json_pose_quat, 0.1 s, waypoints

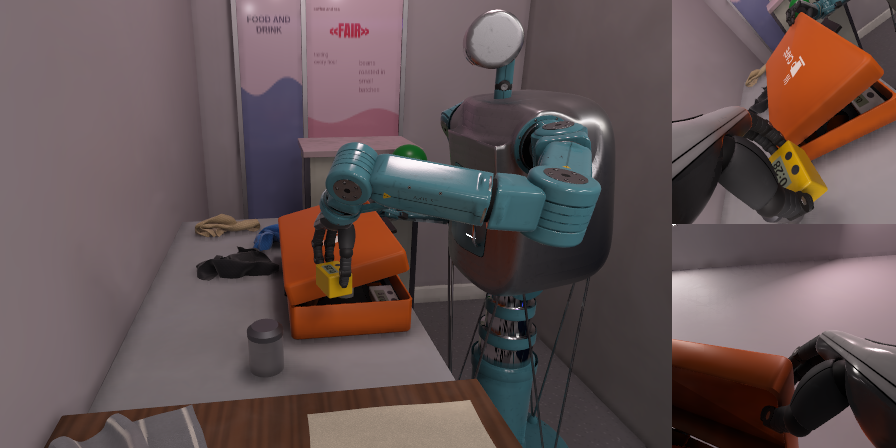R 391 -226 955, 68 70 -19, 27 -1 96, 33, tips 15 22 124, 21 70 125, 4 70 125. L 512 315 992, 0 -1 -100, -25 97 -1, 57, tips 15 -10 124, 21 -82 125, 4 -82 125. Base. Camera 626 1099 1340, -14 -94 -31, -99 15 0
{"right": {"position": [0.391, -0.226, 0.955], "rotation": [0.179, 0.360, 0.681, 0.612], "gripper": 0.033, "thumb": [0.015, 0.022, 0.124], "index": [0.021, 0.070, 0.125], "middle": [0.004, 0.070, 0.125]}, "left": {"position": [0.512, 0.315, 0.992], "rotation": [0.001, 0.127, -0.992, 0.003], "gripper": 0.057, "thumb": [0.015, -0.010, 0.124], "index": [0.021, -0.082, 0.125], "middle": [0.004, -0.082, 0.125]}, "base": [0.000, 0.000, 0.000]}

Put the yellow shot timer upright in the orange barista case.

{"right": {"position": [0.395, -0.228, 0.967], "rotation": [0.157, 0.380, 0.688, 0.598], "gripper": 0.018, "thumb": [0.015, 0.031, 0.122], "index": [0.021, 0.064, 0.124], "middle": [0.004, 0.067, 0.124]}, "left": {"rotation": [-0.003, 0.127, -0.992, 0.001], "gripper": 0.043, "thumb": [0.015, -0.026, 0.123], "index": [0.021, -0.072, 0.124], "middle": [0.004, -0.074, 0.124]}}
